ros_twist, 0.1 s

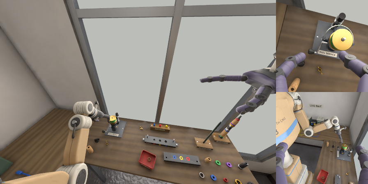R 375 -173 580, -23 92 -31, 97 24 -1, 126, tips 0 -74 146, 0 74 147. L 459 354 196, 41 1 -91, 29 -95 12, 63, tips 0 40 146, 0 -40 147. Base. Camera 102 18 740, 79 18 -58, 22 -98 0

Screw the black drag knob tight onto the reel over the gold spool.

right_twist: {linear: {x: 0.000, y: 0.000, z: 0.000}, angular: {x: 0.00, y: 0.00, z: 0.00}}
right_gripper: {position: 0.126}
right_thumb: {thumb_x: 0.000, thumb_y: 0.000, thumb_z: 0.000}
right_index: {index_x: 0.000, index_y: 0.000, index_z: 0.000}
left_twist: {linear: {x: -0.106, y: 0.100, z: -0.113}, angular: {x: -0.21, y: 0.46, z: 0.31}}
left_gripper: {position: 0.063}
left_thumb: {thumb_x: 0.000, thumb_y: 0.000, thumb_z: 0.000}
left_index: {index_x: 0.000, index_y: 0.000, index_z: 0.000}
cmd_vel: {linear: {x: 0.000, y: 0.000}, angular: {z: 0.00}}
